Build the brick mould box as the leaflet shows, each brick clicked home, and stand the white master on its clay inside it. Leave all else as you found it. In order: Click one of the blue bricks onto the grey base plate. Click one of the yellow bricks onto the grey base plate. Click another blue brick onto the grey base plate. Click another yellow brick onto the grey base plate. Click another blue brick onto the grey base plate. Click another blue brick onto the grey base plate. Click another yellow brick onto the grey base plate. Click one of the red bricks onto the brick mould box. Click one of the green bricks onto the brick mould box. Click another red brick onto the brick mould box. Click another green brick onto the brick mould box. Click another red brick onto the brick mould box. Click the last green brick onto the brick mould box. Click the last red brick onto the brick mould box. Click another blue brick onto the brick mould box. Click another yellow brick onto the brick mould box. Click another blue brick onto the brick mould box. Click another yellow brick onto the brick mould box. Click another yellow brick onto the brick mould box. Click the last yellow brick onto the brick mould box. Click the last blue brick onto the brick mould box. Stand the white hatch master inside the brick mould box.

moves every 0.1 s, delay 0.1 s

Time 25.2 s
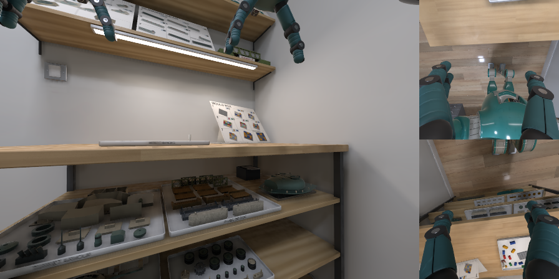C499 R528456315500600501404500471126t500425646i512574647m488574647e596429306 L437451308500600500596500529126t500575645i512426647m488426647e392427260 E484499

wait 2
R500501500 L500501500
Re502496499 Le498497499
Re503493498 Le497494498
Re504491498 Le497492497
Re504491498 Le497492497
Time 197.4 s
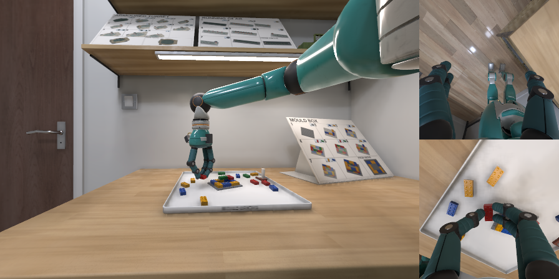C500 R492525372501600502553498585012t500484645i512513646m488513646e562454347 L403484267500600500569500572126t500575645i512426647m488426647e386434195 E454500

R513500507500460500500e508497497
R512499507500460500500e509499497
R513501507500461500500e509500497
R512501507500465500500
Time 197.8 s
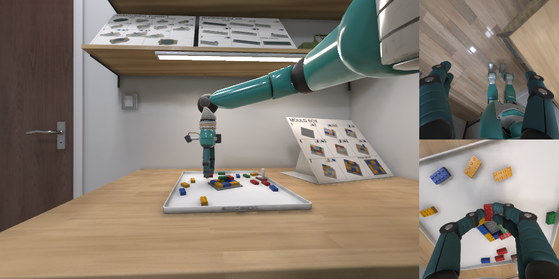C500 R497525375500600502496498600012t500484645i512513646m488513646e566454345 L403484267500600500569500572126t500575645i512426647m488426647e386434195 E454500

R510500506500470500500
R506500504500480500500
R503501502500490500500
R501501501500496500500
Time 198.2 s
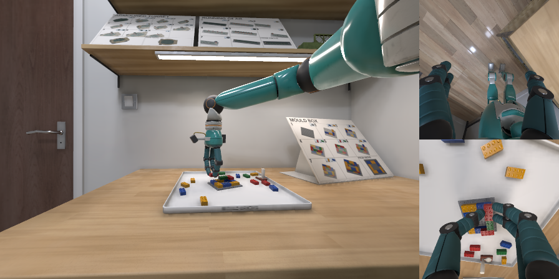C500 R501525377499600502460498592012t500484645i512513646m488513646e568454344 L403484267500600499569500572126t500575645i512426647m488426647e386434195 E454500

hold
hold
R501500499
R502501499
R502504499
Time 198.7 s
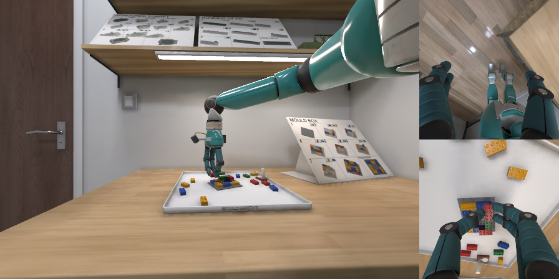C500 R501525377499600502458498591012t500484645i512513646m488513646e568454344 L403484267500600499569500572126t500575645i512426647m488426647e386434195 E454500

R501506500
R500506500
R500505500
hold
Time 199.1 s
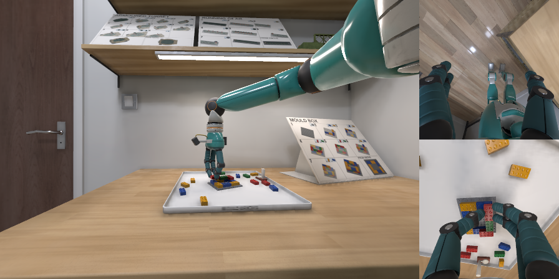C500 R501527377499600502458498591012t500484645i512513646m488513646e568454344 L403484267500600499569500572126t500575645i512426647m488426647e386434195 E454500

hold
hold
Ri500496499m500496499
Rt500505498i500497499m500497499
R500502500
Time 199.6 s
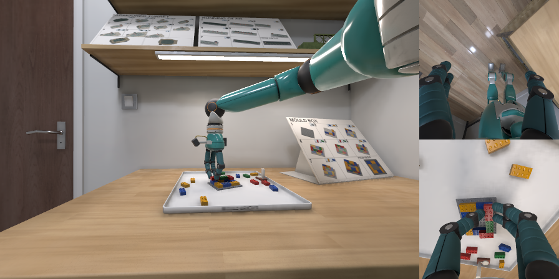C500 R502528377499600502458498591012t500484645i512513647m488513646e568454344 L403484267500600499569500572126t500575645i512426647m488426647e386434195 E454500

R501504500
R500501500t500504498i500497499
R500498500m500497500
hold
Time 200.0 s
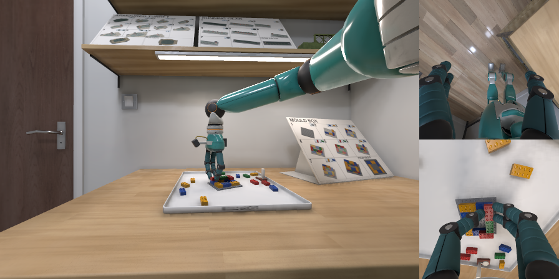C500 R502528377499600502458498591013t500484645i512514647m488514647e568455345 L403484267500600499569500572126t500575645i512426647m488426647e386434195 E454500

R500499501t500504499
R500501501i500497499m500497499
R500503500
R500501500t500504499
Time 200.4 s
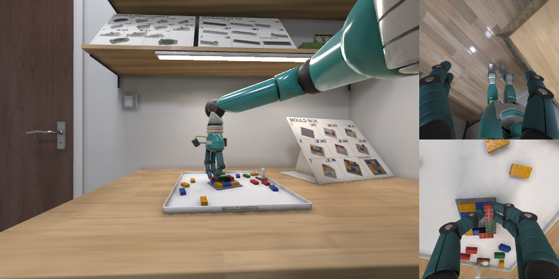C500 R502528378499600502458498591012t500484645i512514647m488513647e568455345 L403484267500600499569500572126t500575645i512426647m488426647e386434195 E454500

R500498500m500498499
R499499501
R499500502
hold
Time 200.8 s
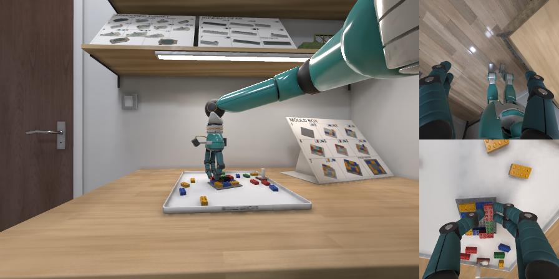C500 R501528378499600502458498591013t500484645i512514647m488514647e568455345 L403484267500600499569500572126t500575645i512426647m488426647e386434195 E454500

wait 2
Rt500502500i500499500m500499500
Rt500499500i500499500m500499500
Rt500498500i500502500m500502500
Rt500497500i500503500m500503500
Rt500497500i500504500m500504500
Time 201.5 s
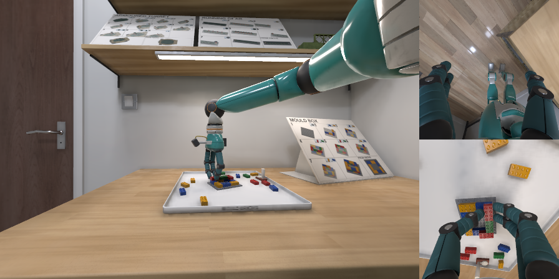C500 R501528378499600502458498591016t500483645i512515647m488515647e568455345 L403484267500600499569500572126t500575645i512426647m488426647e386434195 E454500

Rt500497500
Rt500497500
hold
R500497500
R500492499501502500500
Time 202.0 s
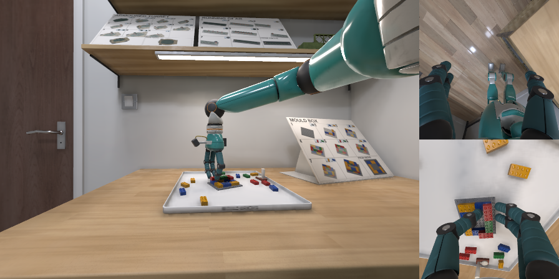C500 R501528378499600502458498591022t500479645i512518647m488518647e568455345 L403484267500600499569500572126t500575645i512426647m488426647e386434195 E454500

R500489498503505501500t500501500
R501492496506510502500
R501495495506510502500
hold
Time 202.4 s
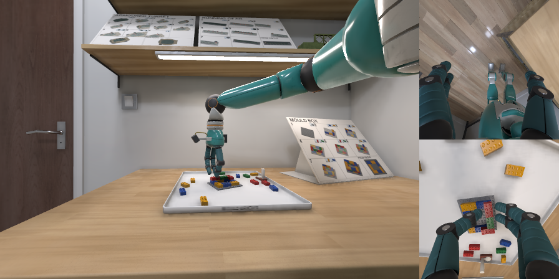C500 R502524377498600508467492594021t500480645i512518647m488518647e571453343 L403484267500600499569500572126t500575645i512426647m488426647e386434195 E454500

R500500500501501500500
hold
hold
R502501494506510502500t500502499i500498499m500497499
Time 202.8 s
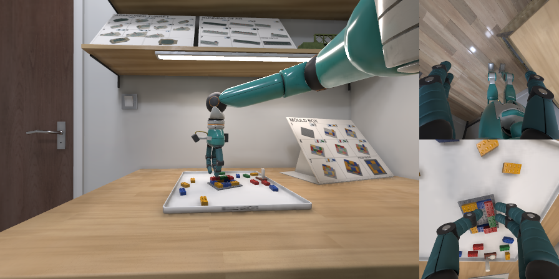C500 R502524377498600510470490595021t500480645i512518647m488518647e571453343 L403484267500600499569500572126t500575645i512426647m488426647e386434195 E454500

R503503490511518503500t500508498i500493498m500492498
R503503492509513501500t500502499i500498499m500497499
R500504497504505497500t500508498i500493498m500493498
R499512501501501493500t500500501i500500501m500501501
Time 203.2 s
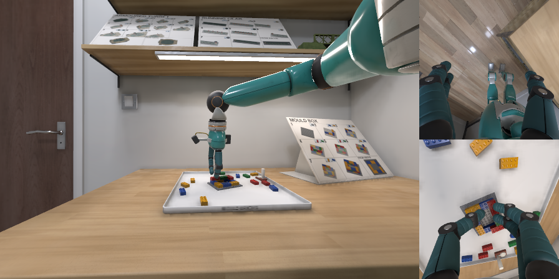C500 R503525374499598522487478597012t500485644i512514646m488513646e573453342 L403484267500600500569500572126t500575645i512426647m488426647e386434195 E454500

R499519502501500491500t500503499i500498499m500497499
R500518500500500496500t500496502i500504502m500503502
R501518499498499503500t500498501m500505502
R502517499496499513500i500506506m500507504
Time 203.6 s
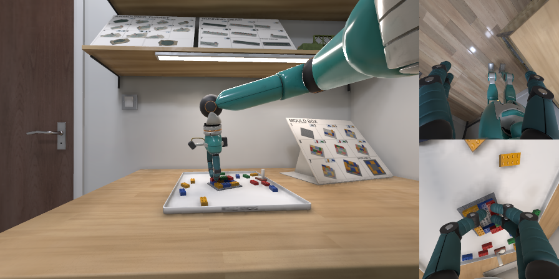C499 R502527375505597525486476596008t500486644i512511643m488510644e571454344 L403484267500600500569500572126t500575645i512426647m488426647e386434195 E454500

R503514499495499517500i500506506
R502499497496499508500i500507506m500508506
R501485499496499497500i500508505m500508506
R501482510490500492500i500504501m500506504
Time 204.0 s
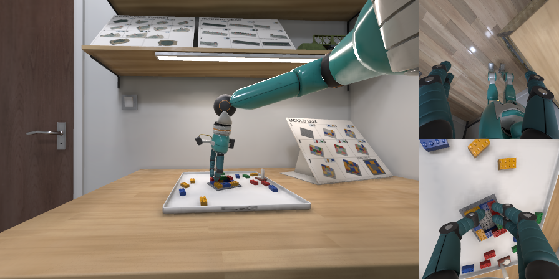C499 R503526374490597521489478597014t500485645i512516648m488516647e577452340 L403484267500600499569500572126t500575645i512426647m488426647e386434195 E454500

R502486516484500491500i500499498m500499499e476500512
R502494511488499494500i500497497m500496498
hold
R501500500499500500500
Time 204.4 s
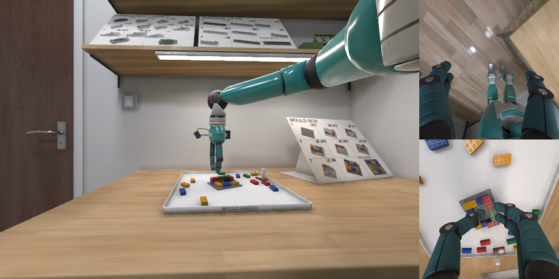C500 R504521378500600505487495599014t500485645i512515647m488516647e571452343 L403484267500600499569500572126t500575645i512426647m488426647e386434195 E454500

hold
hold
R500501503501500500500t500496500i500504500m500504499
R501502509
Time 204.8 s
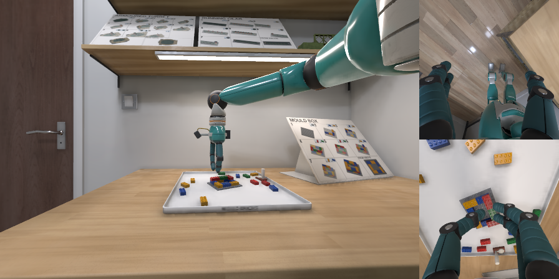C500 R504521378499600504487495599013t500485645i512515646m488515647e571452343 L403484267500600499569500572126t500575645i512426647m488426647e386434195 E454500

R504504522503501500500m500503500
R507506536504501500500
R509507547506501501500
R510508553507501501500
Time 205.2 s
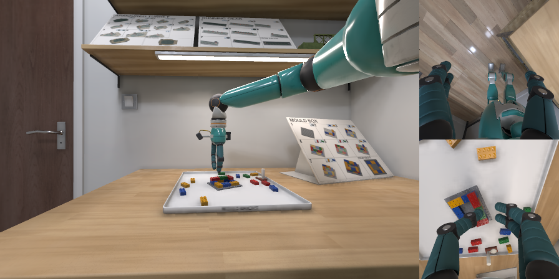C500 R506523390499600509488491599021t500481645i512518646m488518647e568454345 L403484267500600500569500572126t500575645i512426647m488426647e386434195 E454500

R510508550506501501500
R508506542505501501500
R505504527504501500500
R502502514503501500500
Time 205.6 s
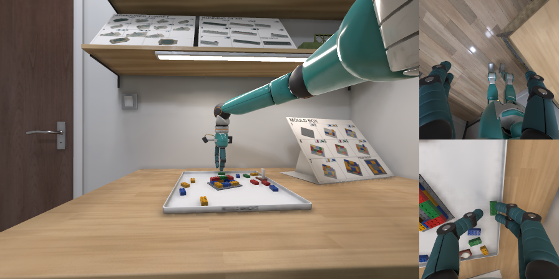C500 R510526410498599516490484598021t500481645i512518646m488518647e562458347 L403484267500600499569500572126t500575645i512426647m488426647e386434195 E454500

hold
R501500501
hold
hold
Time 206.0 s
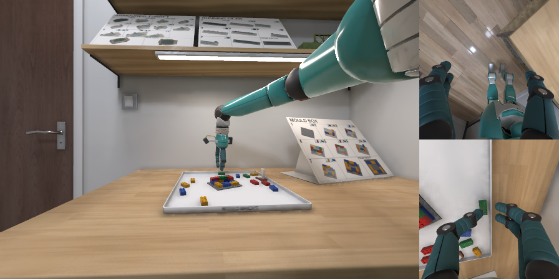C500 R510526412498598518491482598021t500481645i512518646m488518647e562458347 L403484267500600500569500572126t500575645i512426647m488426647e386434195 E454500

R499502505
R499503510
R500504508e492500502
R500504505
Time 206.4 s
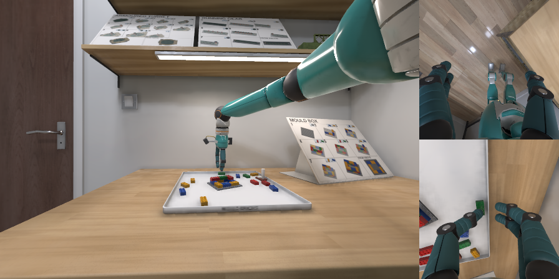C500 R510527415498598518491482598021t500481645i512518646m488518647e560459348 L403484267500600499569500572126t500575645i512426647m488426647e386434195 E454500

R500504502
R500505500
hold
Rt500499501
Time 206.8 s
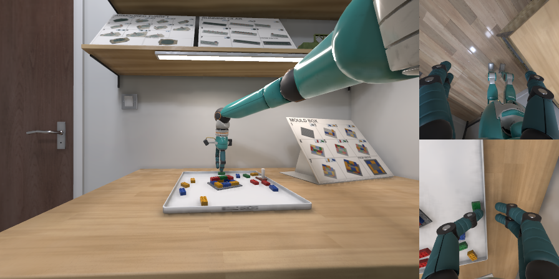C500 R510528416498598518491482598020t500482645i512518646m488518647e559459348 L403484267500600500569500572126t500575645i512426647m488426647e386434195 E454500

Rt500498501
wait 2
R500503497
R500502493t500497502
R500502488
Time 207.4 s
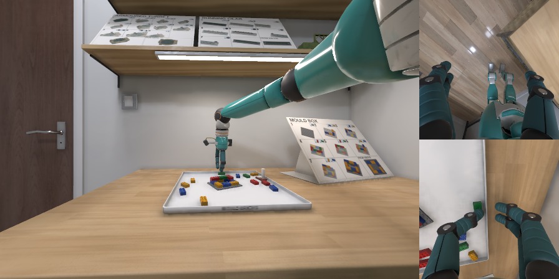C500 R510528414498598518490482598019t500482645i512518646m488518647e560459348 L403484267500600499569500572126t500575645i512426647m488426647e386434195 E454500

R499501485
R499501486
R499501490t500496501
R500498495
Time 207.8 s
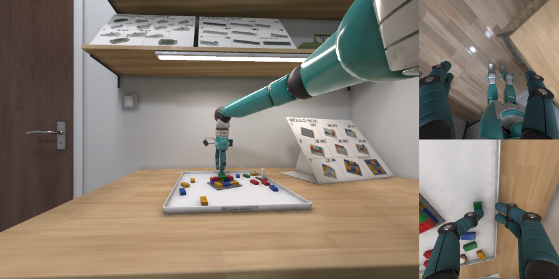C500 R510528409498598518490481598020t500482646i512518646m488518647e564457347 L403484267500600500569500572126t500575645i512426647m488426647e386434195 E454500

R500495498t500496501
R500496499499500500500t500498500
R500498498498500500500t500501499
R500501496495500499500t500502499
